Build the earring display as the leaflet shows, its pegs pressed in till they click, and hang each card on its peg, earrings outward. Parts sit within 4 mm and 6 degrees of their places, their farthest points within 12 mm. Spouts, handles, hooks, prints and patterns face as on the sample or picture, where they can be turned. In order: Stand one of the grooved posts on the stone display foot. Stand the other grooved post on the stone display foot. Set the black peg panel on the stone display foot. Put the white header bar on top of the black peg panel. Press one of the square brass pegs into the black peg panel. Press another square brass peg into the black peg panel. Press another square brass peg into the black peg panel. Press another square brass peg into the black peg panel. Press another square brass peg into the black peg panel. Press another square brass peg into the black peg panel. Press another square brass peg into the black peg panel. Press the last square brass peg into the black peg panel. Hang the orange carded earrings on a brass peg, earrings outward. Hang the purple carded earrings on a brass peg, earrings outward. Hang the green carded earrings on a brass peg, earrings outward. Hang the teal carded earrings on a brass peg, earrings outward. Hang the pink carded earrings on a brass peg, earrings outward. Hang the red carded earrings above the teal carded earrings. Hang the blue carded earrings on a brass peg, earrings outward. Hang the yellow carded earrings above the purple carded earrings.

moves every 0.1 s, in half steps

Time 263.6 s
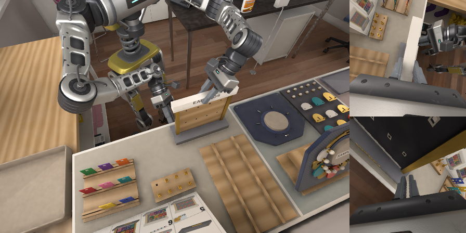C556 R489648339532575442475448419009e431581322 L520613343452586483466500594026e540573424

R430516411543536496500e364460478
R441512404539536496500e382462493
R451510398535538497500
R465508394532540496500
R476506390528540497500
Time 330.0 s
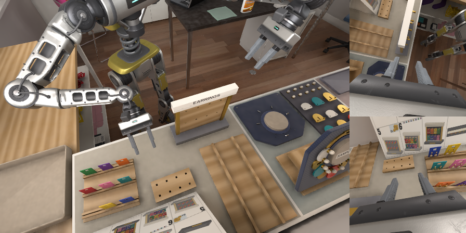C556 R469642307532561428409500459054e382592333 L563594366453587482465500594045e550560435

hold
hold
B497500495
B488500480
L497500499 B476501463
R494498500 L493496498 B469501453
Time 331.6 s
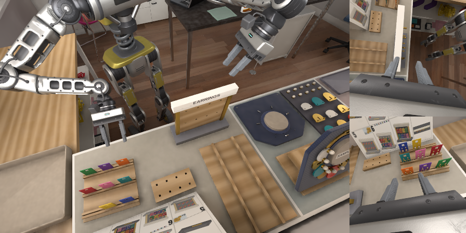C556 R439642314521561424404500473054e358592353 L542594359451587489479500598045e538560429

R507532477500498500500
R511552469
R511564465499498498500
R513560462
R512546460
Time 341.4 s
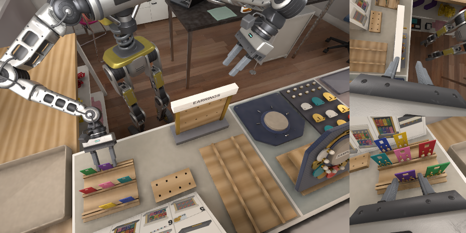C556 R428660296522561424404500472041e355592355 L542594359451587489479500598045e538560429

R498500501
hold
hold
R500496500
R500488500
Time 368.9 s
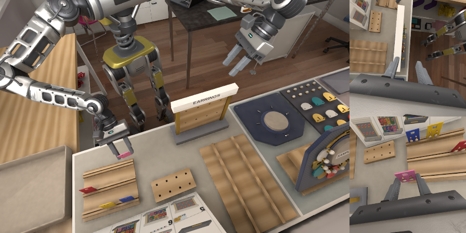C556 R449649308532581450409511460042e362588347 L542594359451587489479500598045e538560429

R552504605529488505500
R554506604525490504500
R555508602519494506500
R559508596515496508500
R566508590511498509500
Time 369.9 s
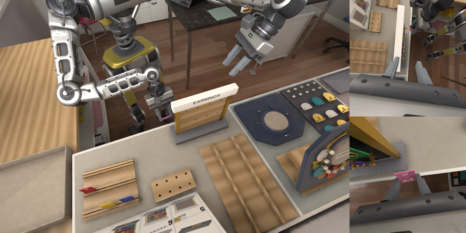C556 R488652350520593468408506461042e405608347 L542594359451587489479500598045e538560429

R592488516487510506500
R570488508489508504500
R546490504492506501500
R521494499496504499500
Re510492499
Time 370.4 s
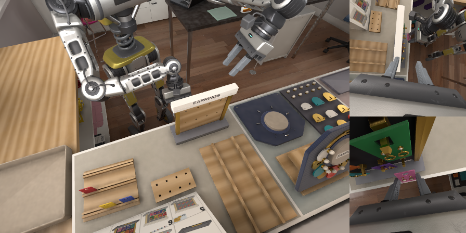C556 R501650352515590460406500466042e425608352 L542594359451587489479500598045e538560429

hold
hold
R501500496500498500500
R503500491
R506500485
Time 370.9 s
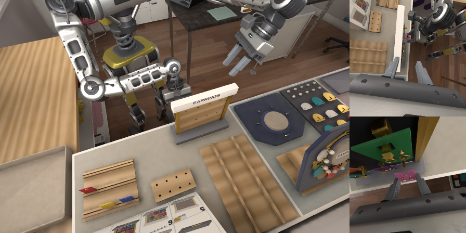C556 R502649350515590460406500466042e425607351 L542594359451587489479500598045e538560429

R507500483
R507500483
R505502484
R504504488
R502504493
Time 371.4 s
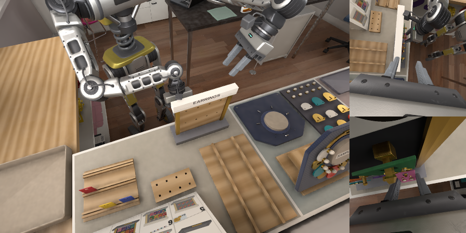C556 R503650346515590460406500466042e425606351 L542594359451587489479500598045e538560429

hold
R500502500498500501511
hold
hold
hold
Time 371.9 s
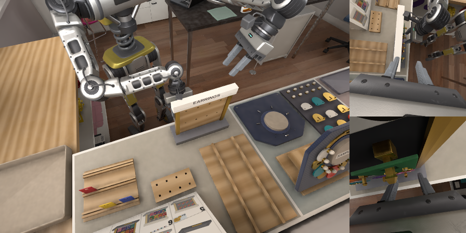C556 R503650346515590459406500466053e426606351 L542594359451587489479500598045e538560429

R499498503
R497490505
R494482508
R485472513502500499500
R472470516506498498500
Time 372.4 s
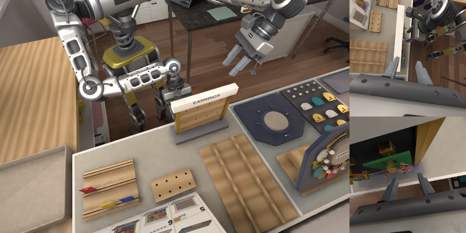C556 R501646348515590460406501465053e425605350 L542594359451587489479500598045e538560429

R445484512509494497500
R419502504513490496500
R402514490513490494500e382498474
R396514478508490493500
R397512463504492492500
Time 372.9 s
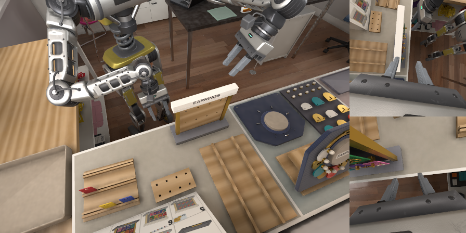C556 R481646347523593469409508459053e399605345 L542594359451587489479500598045e538560429

R401510449501494491500
R407508436499496490500
R411506428495498491500
R416504418489502493500
R421502415487504494500
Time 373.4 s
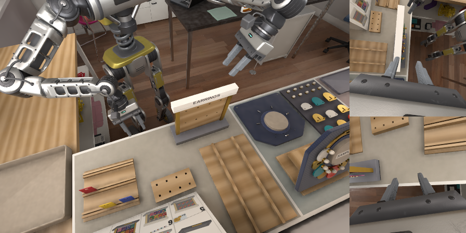C556 R454648328531589466411514456053e367592347 L542594359451587489479500598045e538560429

R424504410484506495500
R423504408482508496500
R424506405477510495500
R425506403473512496500
R428510404470512497500
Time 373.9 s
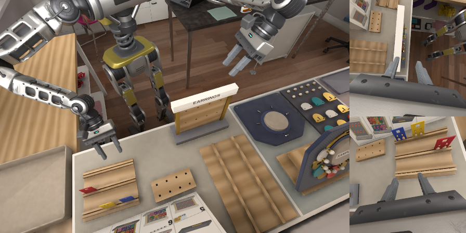C556 R433650303531578446408509461053e353580351 L542594359451587489479500598045e538560429

R426512404468514498500
R426516411468514498500
R430518418470514499500e499504503
R446518440477512501500
R467512463485508501500
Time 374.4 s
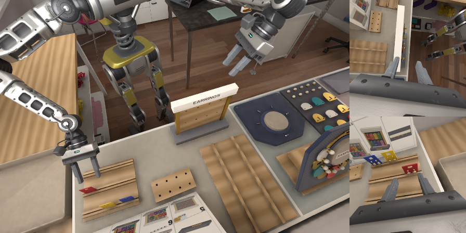C556 R417654283525563426405502470053e351579353 L542593359451587489479500598045e538560429

R482508485492504501500
hold
hold
hold
hold
R502506493
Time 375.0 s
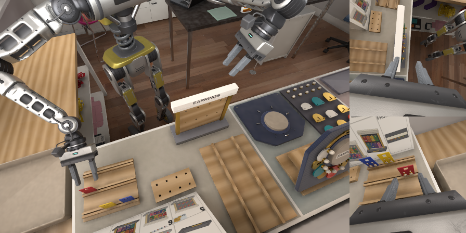C556 R415655282523560424404500471053e351580353 L542594359451587489479500598045e538560429

R505512484
R509518476
R510522472501500502500
R507518477
R504512486
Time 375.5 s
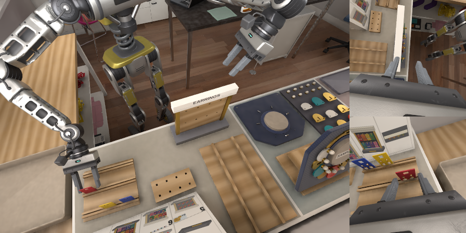C556 R417659276523561424404500471053e355586352 L542594359451587489479500598045e538560429

hold
R501500497500500500487
hold
R500500500
hold
hold
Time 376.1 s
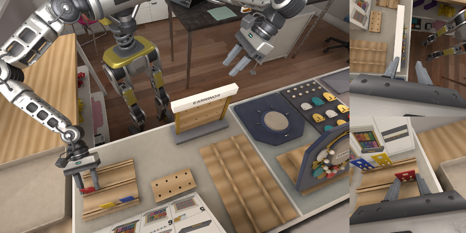C556 R417660275523561424404500471042e356587352 L542594359451587489479500598045e538560429

R500496500
R500488500
R503474501
R506464504
R522458522502500499500
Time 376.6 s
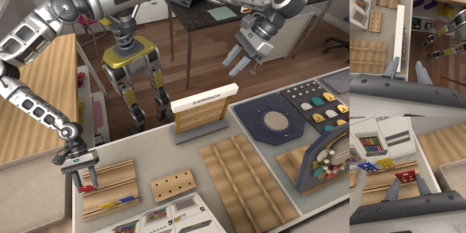C556 R418654276523561424404500471042e354584352 L542594359451587489479500598045e538560429

R541458541506498498500
R563464563509496497500
R573474579514496497500
R578482590517496501500
R578486594520496502500e527522487
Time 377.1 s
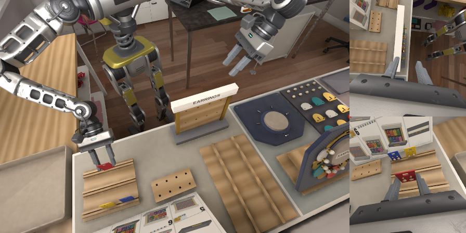C556 R436646295526569432405504469042e355583351 L542594359451587489479500598045e538560429

R578490596520494502500e537528484
R580490596520494502500e545536483
R580490594520494504500
R581490591518496504500
R584490588516496503500
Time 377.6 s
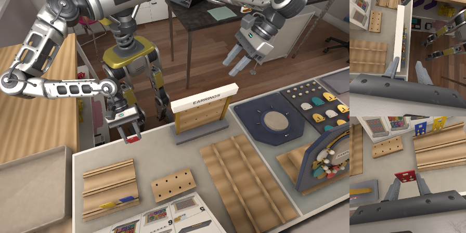C556 R457643321526580447407508465042e369594346 L542594359451587489479500598045e538560429

R586490587516496503500
R587490585514496504500e603544493
R588490582515498506500e613536496
R591488577513498506500e620530505
R594486574510498505500e623524514
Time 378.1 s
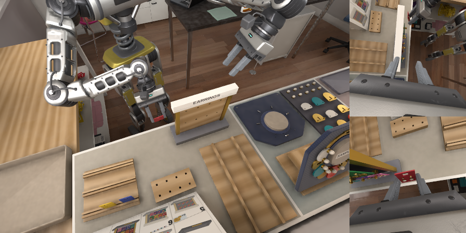C556 R479641340524587457407508464042e397605345 L542594359451587489479500598045e538560429

R597484569508498506500e625514522
R599484564508498506500e625504528
R602482559508500506500e623492535
R605480556506500506500e619482541
R609478548504500505500
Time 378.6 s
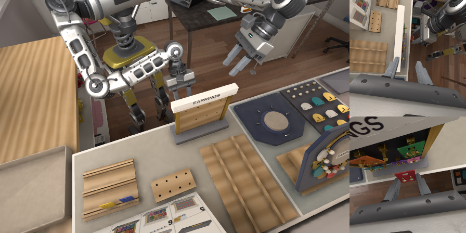C556 R509636358518592464407504464042e430605353 L542594359451587489479500598045e538560429

R608476540499502504500
R607474530497502503500
R602474521494502502500
R577480510494502500500
R550486504496500499500
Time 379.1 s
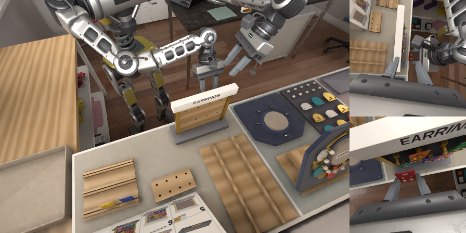C556 R532630364514591461406500466042e456594368 L542594359451587489479500598045e538560429

R525492498497500499500
hold
hold
hold
R502502493
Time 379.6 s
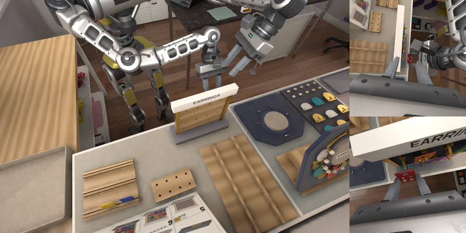C556 R535629364515590460406500466042e458592370 L542594359451587489479500598045e538560429

R503502489
R505500484
R506500481
R506500481
R507500483
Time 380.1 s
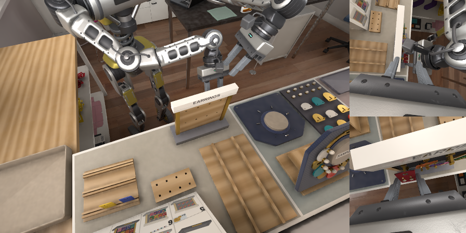C556 R537629359514590460406500466042e458591369 L542594359451587489479500598045e538560429

R506502487
R502506493
hold
R500502500500500500511
hold
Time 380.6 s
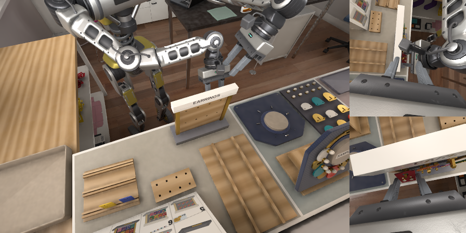C556 R537630358515590460406500466053e459590369 L542594359451587489479500598045e538560429

hold
hold
R500498500
R499492503
R496482508
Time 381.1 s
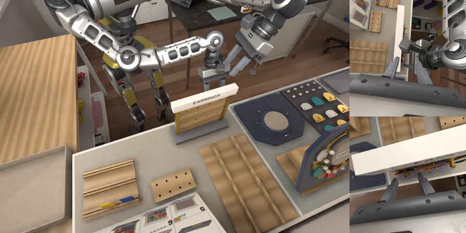C556 R537629359515590460406500466053e459590369 L542594359451587489479500598045e538560429

R485474513502500499500
R472470516504498499500e483502474
R444486510508494497500e456524456
R418506502511492496500e429544444
R399524489513492496500
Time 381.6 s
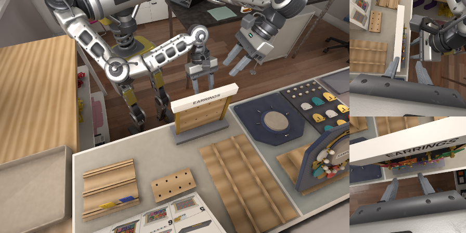C556 R523626361519592466408505462053e449595361 L542593359451587489479500598045e538560429

R391532477511490494500
R391536465506492494500
R394534455502494493500
R399534443499496492500
R404534433497496492500e369508468
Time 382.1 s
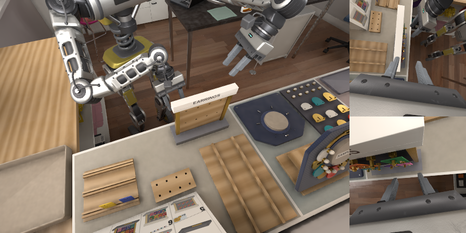C556 R495634349528591471411513456053e417607349 L542594359451587489479500598045e538560429

R410532425494498494500e374494475
R415530416492502494500
R425530407490504495500
R431530401485504494500
R437526394482506496500
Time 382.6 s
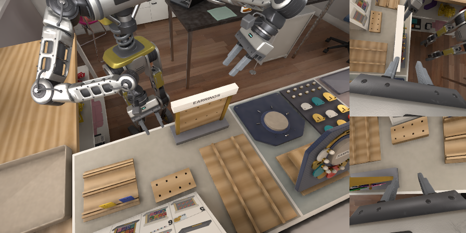C556 R474643325532586461411513456053e387604345 L542594359451587489479500598045e538560429

R443524391480510496500
R449524386476510497500e456480502
R453524383473512496500
R456522382472512497500
R459524383470514497500
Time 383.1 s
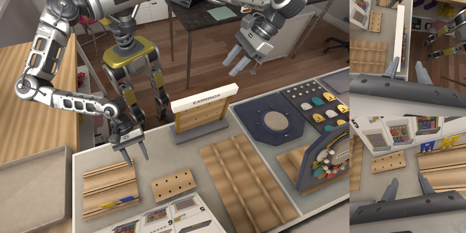C556 R462648298530575442408508463053e376600346 L542594359451587489479500598045e538560429

R459526389470514499500
R458526400473512501500
R463522428479510501500
R475518456487506500500
R489508480494504500500
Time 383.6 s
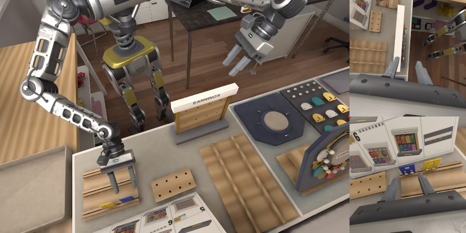C556 R452654274523561424404500471053e377603348 L542594359451587489479500598045e538560429

Re501498497
hold
hold
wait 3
R503500501
hold
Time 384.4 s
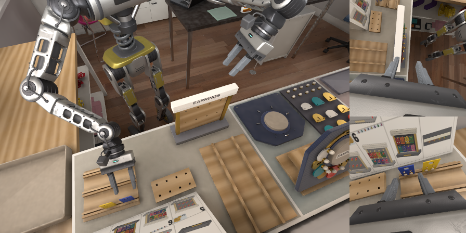C556 R452654274522561424404500472053e377603348 L542594359451587489479500598045e538560429

hold
hold
R501506491
R503514482
R506520473
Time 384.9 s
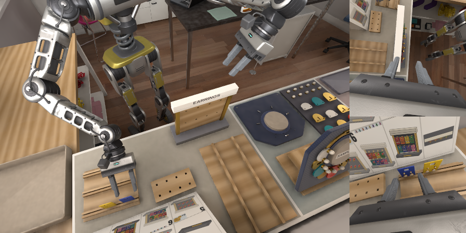C556 R452656272522561424404500472053e379603348 L542594359451587489479500598045e538560429

R504524469
R504520475
R505512484
hold
R499502498498500501487
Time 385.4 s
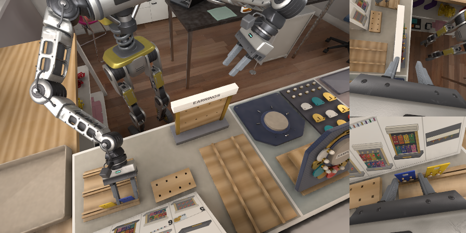C556 R453660267523561424404500472053e384605347 L542594359451587489479500598045e538560429

hold
hold
hold
hold
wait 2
R500496500
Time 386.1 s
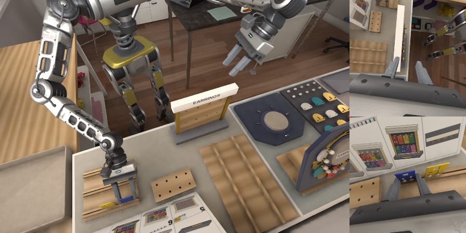C556 R453660267522560423404499472042e384605347 L542594359451587489479500598045e538560429

R502488499
R503474501
R507464508502498499500
R521458525503496497500
R539460546506492498500
